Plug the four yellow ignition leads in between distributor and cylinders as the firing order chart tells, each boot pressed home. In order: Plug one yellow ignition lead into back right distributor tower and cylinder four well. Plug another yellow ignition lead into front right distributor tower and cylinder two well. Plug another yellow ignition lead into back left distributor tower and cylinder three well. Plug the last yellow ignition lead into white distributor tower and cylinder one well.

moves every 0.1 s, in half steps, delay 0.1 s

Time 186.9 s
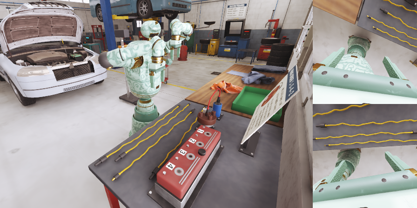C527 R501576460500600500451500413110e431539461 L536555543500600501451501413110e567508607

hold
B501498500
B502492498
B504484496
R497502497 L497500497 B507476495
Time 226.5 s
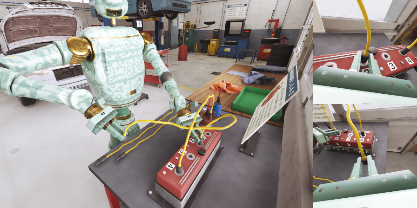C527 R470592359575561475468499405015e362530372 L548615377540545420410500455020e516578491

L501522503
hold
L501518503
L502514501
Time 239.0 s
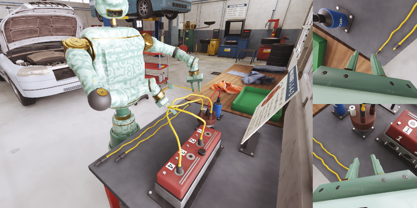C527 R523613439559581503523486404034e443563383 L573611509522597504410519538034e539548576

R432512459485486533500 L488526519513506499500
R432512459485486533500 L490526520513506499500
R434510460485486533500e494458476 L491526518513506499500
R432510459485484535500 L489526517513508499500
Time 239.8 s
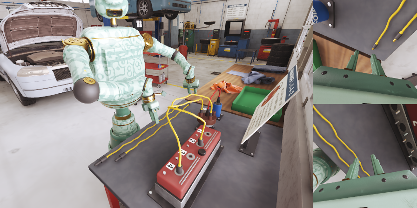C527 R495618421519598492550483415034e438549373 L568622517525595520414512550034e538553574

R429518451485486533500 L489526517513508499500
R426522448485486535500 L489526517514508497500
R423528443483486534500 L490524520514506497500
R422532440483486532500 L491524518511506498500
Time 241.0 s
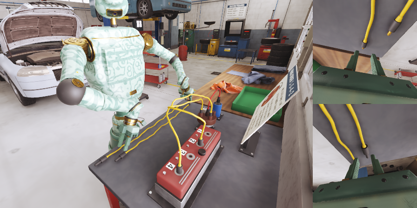C527 R454635389468587462577500436034e428548368 L563636527531587539423500564034e535561571

hold
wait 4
R502500501
hold
hold
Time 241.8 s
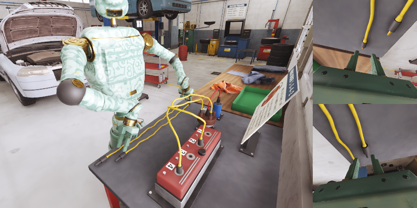C527 R454635389468587462577500436034e428548368 L563636527532587539423500564034e535561571

hold
R501508498500500500497 L501510498500500500493
R500518494 L502520494
R501528492 L505530493
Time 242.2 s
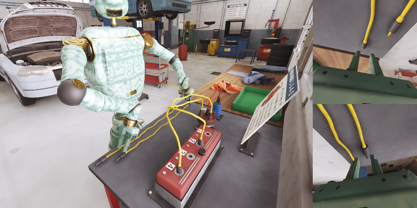C527 R454636389468587462577500436031e428548368 L563637526532587539423500563027e535561571

R500534494 L505534493
R501534498500498500500 L502534494
R500530500 L499532497
R500522500 L498524499
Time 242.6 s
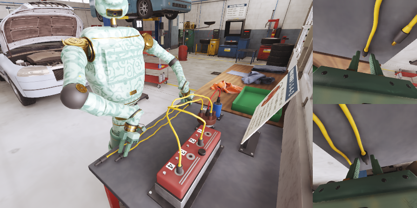C527 R455643388468586461577501437031e428553370 L564644525531587539423499563027e534565568

R500514500 L499516502
R500508500
hold
hold
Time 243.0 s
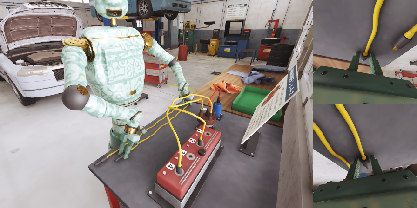C527 R455646388468586461578500437031e428555371 L564646525532587539423500564027e534567567

R500502500500500500469 L500504500500500500473
hold
L503504499
L503504499498500499500
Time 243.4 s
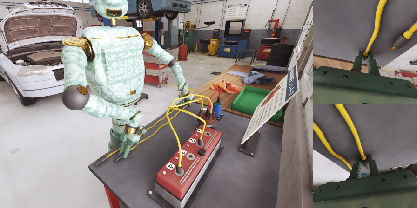C527 R455646388468586461578500437020e428555371 L564646525532586539423499564015e534567567

hold
hold
R502476501501500496500 L503478497494500500500
R506448500504502491500 L503448493489500500500
R510416502503502486500 L502416490487498501500
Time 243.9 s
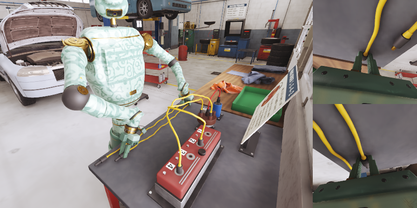C527 R455645388469587461578500437020e428554370 L564645525532587538423501564015e534566568

R510400502503502486500 L498400489485498501500
R512394502504502484500 L499392487483498500500
R515394501504504484500 L501392485483498500500
R517394500503504482500 L503390482480496501500
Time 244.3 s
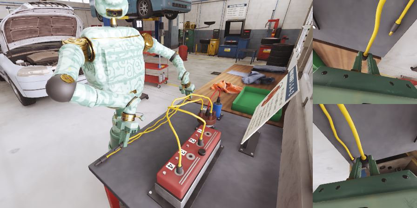C527 R457625388478591464577493436020e422542364 L564626522532591528422508562015e537555575

R520394497504506478500 L504392478476494501500
R525394497506508474500 L506392472471492502500
R530394494507510471500 L507392466467490502500
R533398491508512467500 L510396463464488503500
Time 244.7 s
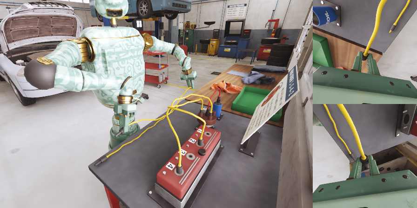C527 R462603388492594468572483433020e413528360 L565603518531594513420518557015e538541581

R534402490508514467500 L510400463463488503500
R536412490508514467500 L511410461463486501500
R536426490508514467500 L509426459465484502500
R536444490508516467500 L509444459466482504500
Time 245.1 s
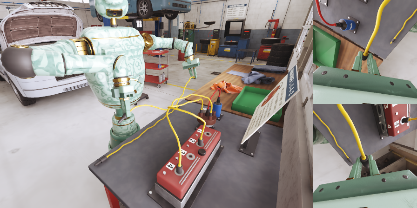C527 R469582386512596474560472425020e403519360 L568583510530595491415531543015e536530585

R536458490510518468500 L509458459466482504500
R536466490510520468500 L509466459466482504500
R534470490510520468500 L509470459466482504500
R534474490510518468500 L509474459466482504500
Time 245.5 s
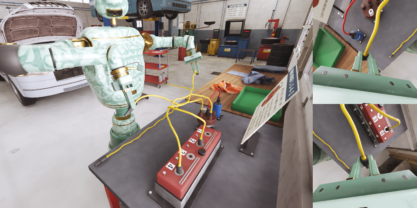C527 R476573384531593477542466416020e396519360 L570573501530592473410536523015e536528586

R534478490510518468500 L508476458466480504500
R535484492510518469500 L506482457466480504500
R532494495511520470500 L503492458468480505500
R531508497511520470500 L499508457468480505500
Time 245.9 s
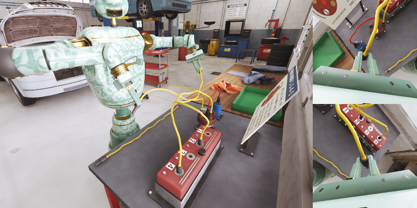C527 R484568382548585479522465409020e393521360 L572569492533584457407536500015e536528586

R530522499511520470500 L496522455467480507500
R530534501511522470500 L491532456467480507500
R529540503511522470500 L491540458469478507500
R528546504511520470500 L489546457469478507500
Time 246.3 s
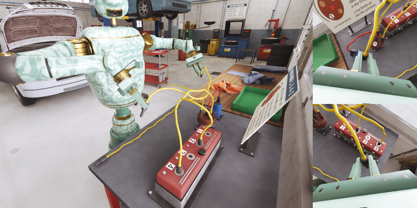C527 R491572381561576477500471404020e392526361 L571573483537574444407530478015e537532584

R526546506511520470500 L491546458470478506500
R524544505511520472500 L490544460472480506500
R522540504509518476500 L490540464474482505500
R518532505510514480500 L494532472479484505500
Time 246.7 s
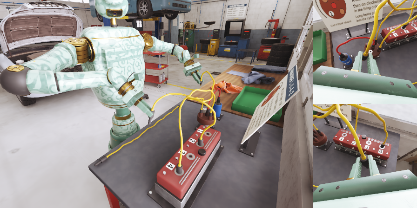C527 R496581382572564473481482404020e394536361 L570582474544563436411519458015e537544581

R512524502508510486500 L495524479484488502500
R506512502503506493500 L495512490491494501500
hold
L499500502
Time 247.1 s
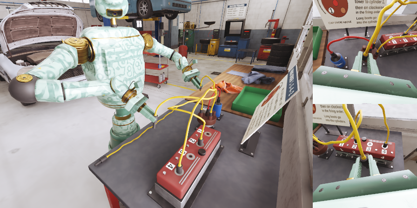C527 R499587382576558471471489405020e396542362 L569587469548556433415511449015e535554578

hold
L500500500
R500500500
hold
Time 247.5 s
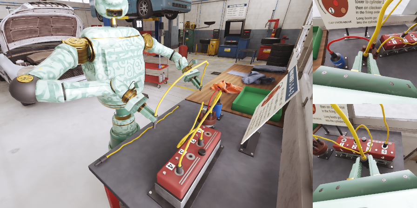C527 R499587382576558470471489405020e396542362 L568588469548556432415511449015e535554578

hold
hold
hold
hold
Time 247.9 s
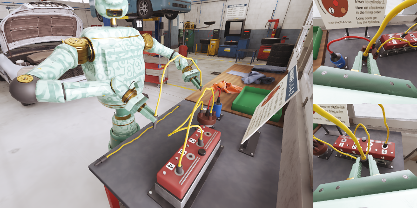C527 R500587382576558470471489405020e396542362 L569588469548556432415511449015e535554578

hold
hold
hold
hold
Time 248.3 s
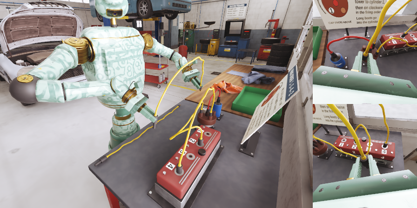C527 R499587382576558470471489405020e396542362 L568588469548556432415511449015e535554578

hold
hold
hold
hold
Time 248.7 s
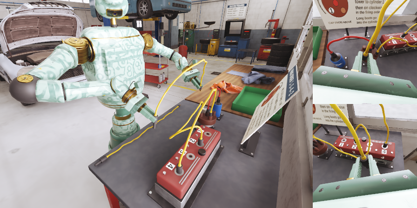C527 R499587382576558470471489405020e396542362 L569588469548556432415511449015e535554578

hold
hold
hold
hold
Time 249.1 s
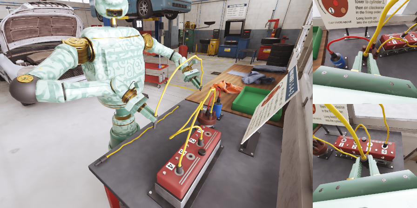C527 R500587382576558470471489405020e396542362 L569588469548556432415511449015e535554578

hold
hold
hold
hold
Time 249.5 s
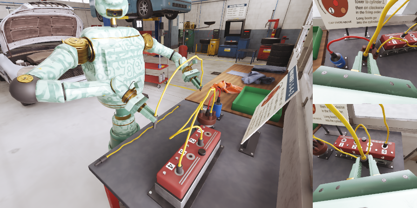C527 R499587382576558470471489405020e396542362 L569588469548556432415511449015e535554578

hold
hold
hold
R504506478502496494500 L501514496495496502500
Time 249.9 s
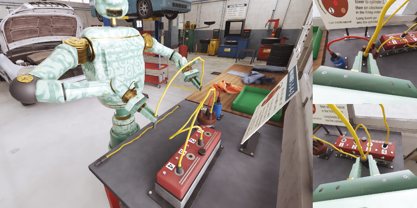C527 R499587382576558470471489405020e396542362 L568588469548556432415511449015e535554578

R512514453504490491500 L504532491490492503500
R516522429507484488500 L505548482484490502500
R521528418509484486500 L507556477481488504500
R532530418508484486500 L517552468484488502500
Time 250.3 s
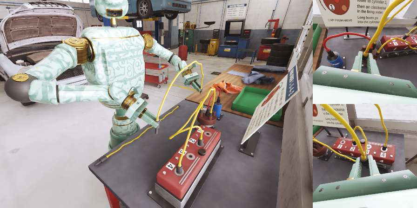C527 R502590374580555477476493403020e392541363 L569594467550552431417507444015e532561576

R548530426507486488500 L527542457489492502500
R571530448504492491500e564512495 L536528450493496502500
R589528470501496496500e589516498 L540516445
R591522492e590520505 L539510449
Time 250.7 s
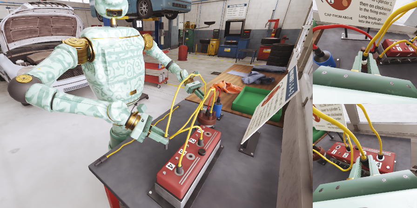C527 R512596359587548487485500401020e397543362 L574603459554547430421500439015e528573567

R580518503e580518509 L535506453
R564512512e567516511 L527504463
R547508516e548514510 L522502472
R525504514e525510507 L510500485
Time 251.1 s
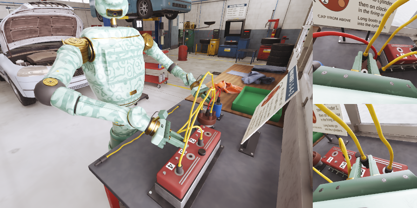C527 R529601359587548488486500401020e414546364 L582605449554547430421500439015e532576556

Re507504503
R499498502
hold
R502498501
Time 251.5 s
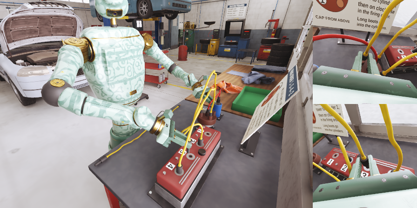C527 R532601361587548487486500401020e417547365 L583606447554547430421500439015e532576554

hold
hold
hold
hold
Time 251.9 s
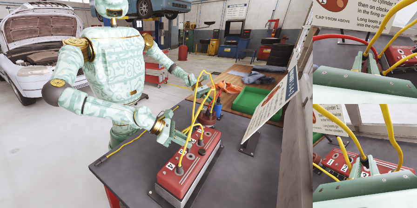C527 R533601361587548488486500401020e417547365 L583605447554547430421500439015e532576554

hold
hold
hold
hold
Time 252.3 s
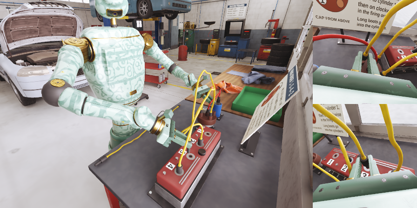C527 R533601361587548488486500401020e417547365 L583605447554547430421500439015e532576554

hold
hold
hold
R506504500 L505508493
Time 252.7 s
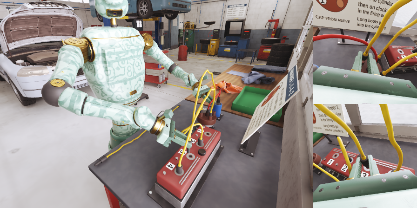C527 R533601361587548488486500401020e417547365 L583605447554547430421500439015e532576554

R513510499 L511516489502500501500
R513518499 L511522489
R510520497499502502500 L507524492
R504520500 L502522494
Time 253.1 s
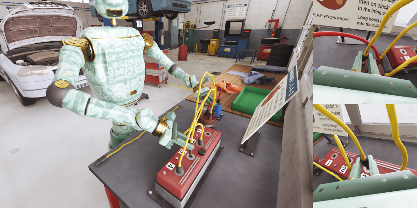C527 R535604360587548488486500401020e420549366 L585609445554548430421500439015e533577552

R502518501 L501518498
R500516500 L500516500
R499514502 L500516500
hold
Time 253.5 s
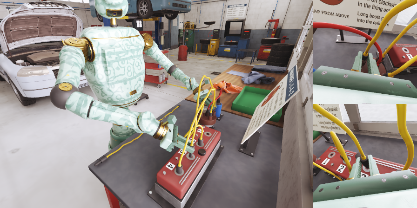C527 R535608360586549487485500401020e421551367 L585612445554547430421500439015e532578550

R500506500 L502508501
hold
hold
hold
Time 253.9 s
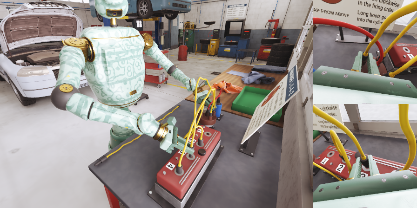C527 R535609360586549487485500401020e421553368 L585613445554547430421500439015e531579550

hold
R500506500 L502508501
R500516500 L500512500
R500522500 L501518498
